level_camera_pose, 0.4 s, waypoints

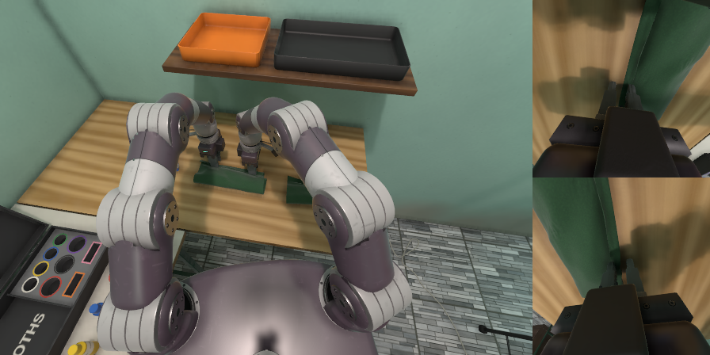R -47 684 497, 0 100 0, 17 0 99, 20. L -187 683 530, 1 100 -1, -17 -1 -99, 20. Base. Head -6 56. Camera 1461, 0 83 56, 100 0 0
R488671374500600500517500599020 L453671382501600499483499401020 B500500500 E500500

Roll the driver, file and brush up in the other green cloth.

R489671377 L454671385 E501500
